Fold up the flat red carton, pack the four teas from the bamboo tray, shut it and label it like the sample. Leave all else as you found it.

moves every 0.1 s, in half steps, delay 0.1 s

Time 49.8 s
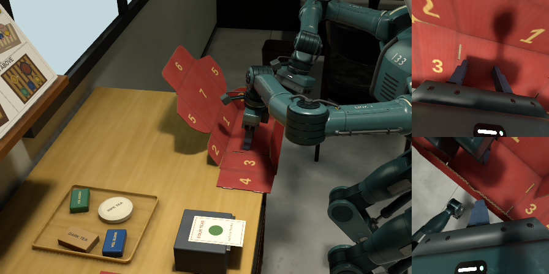C534 R550695564473594477437500577000e587643647 L525709546488599503523500597055e547643471

R452536510504472498500
R461542509503478500500e496514496
R473532505500488500500e497512497
R485526505501498499500e497510497
R499508501503508500500
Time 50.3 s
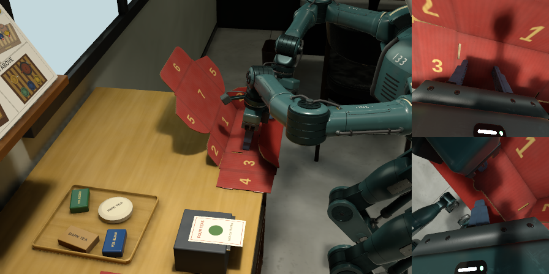C534 R542700565479594474422501563000e587646647 L525709546487599503523500597055e547644471

R515490495501518501500
R528480491499526501500 L503524497
R537480491496530502500
R542486491494530503500
R544494489496530504500
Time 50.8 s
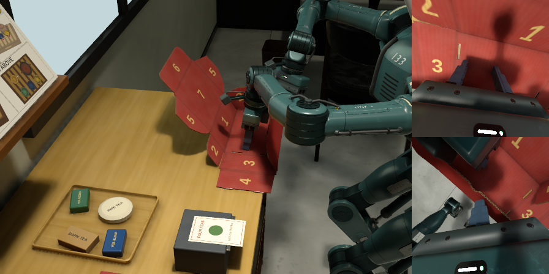C534 R547695564474594477434500575000e587643647 L525709546488599503523500597055e547643471

R544502489496532504500
R539508491494526506540
R534506502494504506540e513498515
R530500515493478504540
R526496522492466506540
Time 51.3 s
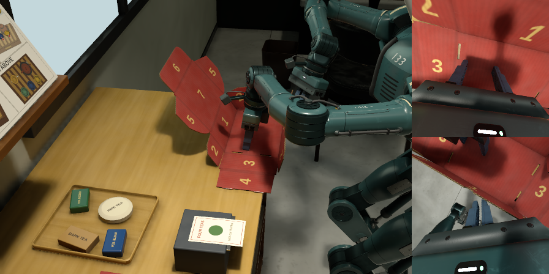C534 R559695562464591479451500587007e588642648 L525709546488599503523500597055e547643471

R526496522490466504540
R524498521490466504500
R523500522492464506500
R523502525492464506500
R522504526492466506500
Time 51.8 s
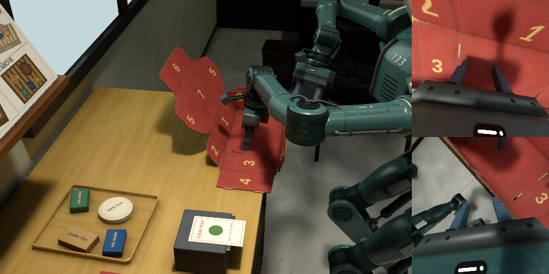C534 R567694569469586459423503564056e603646662 L525709546488599503523500597055e547643471

R520504525492466506500
R520506525492464506500
R516508527492466506500
R515512528492466506500
R515512528492464506500
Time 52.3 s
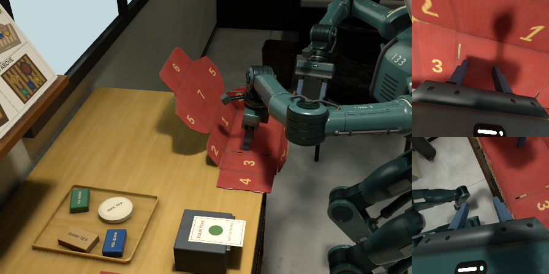C534 R572695575479581445408502539056e620650670 L525709546488599503523500597055e547643471

R516514532492466506500
R525522546494478503500
R532528559499488501500
R522520541
R506508514500498500500
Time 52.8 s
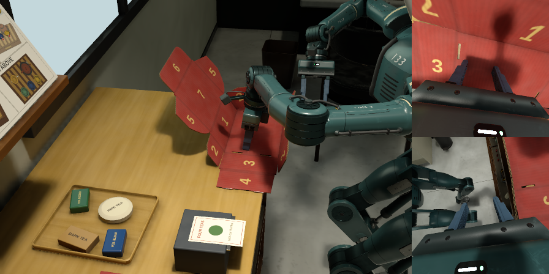C534 R579700588490577437401500516056e637652674 L525709546488599503523500597055e547643471

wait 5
R497500500
hold
hold
hold
R463502512500502500500 L503520497
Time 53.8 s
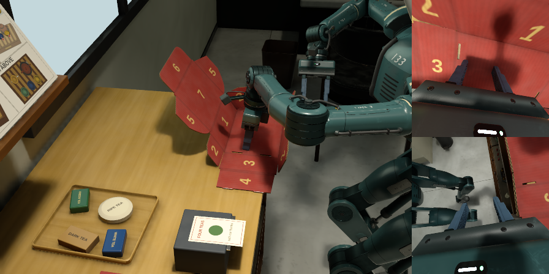C534 R580701588490577437401500515056e639652675 L525709546488599503523500597055e547643471

R428502523500506500500e459496494 L503518497
R417500517500508500500
R424500502500512500500
R433502480500514500500
R441502463500514500500
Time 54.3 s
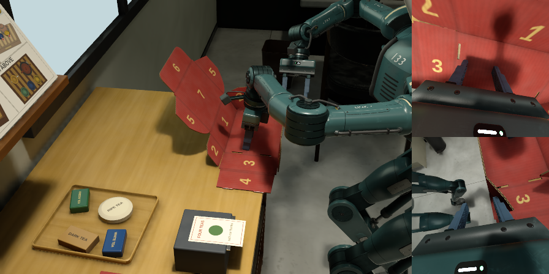C534 R562701591486577437402501522056e629652673 L525709546488599503523500597055e547643471

R458500446500514500500
R473500438500516500486
R485500449500512500500
R489500468499508501473
R492502479
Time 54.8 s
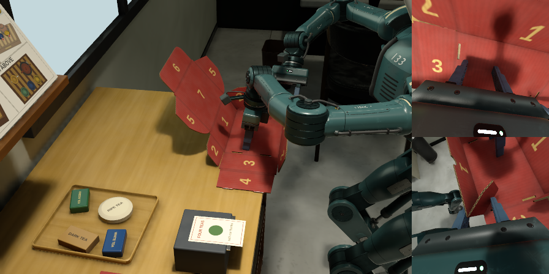C534 R554701578479577440406501533046e614653668 L525709546488599503523500597055e547643471

R494502483500502500473
R497502486
R498500490 L503512494499502499518
L505486477501498496500
R497500500500502500528 L508458457505492491500
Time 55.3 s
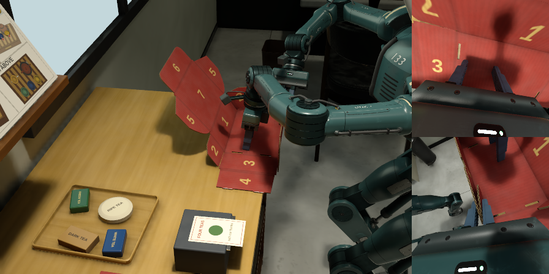C534 R553701574478577440407500535010e611653666 L525709545489599503523500597060e547643471

R500500508 L502448452511484488500
R503500517500498500540 L499464452515478484500
R506502528500494500532 L495478451515474481500
R509502539500490500524 L496486449517474480500
R515502548500488500500 L495490448517474480500
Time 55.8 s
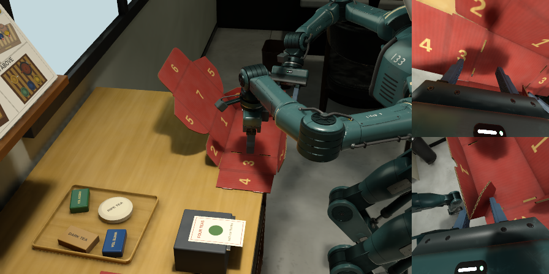C534 R554700578479577439406500533046e614653668 L525699532501599514504486599073e552642456

R515498548501488501504e534490513 L493492446517474480500
R509482534507480504500e516484507 L493492446517474480500e530510448
R503464517513474507500 L493490446517472480500
R502456507517470508500 L490492449517472480500
R500456506517470508500 L486494451517474480500
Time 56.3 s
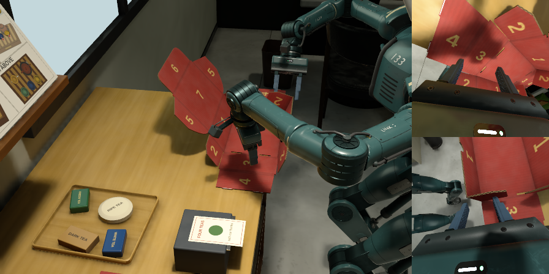C534 R556695587487580441401495515054e620651670 L523696517513594532475472593073e560645441

R499456504516470510500 L475492457517474480500
R494456503516470510500 L464490465517474480500
R484462496516468510500 L456492480517474480500
R474470489517468508500 L450494494515474481500
R467480482517470508500 L448496505515474481500
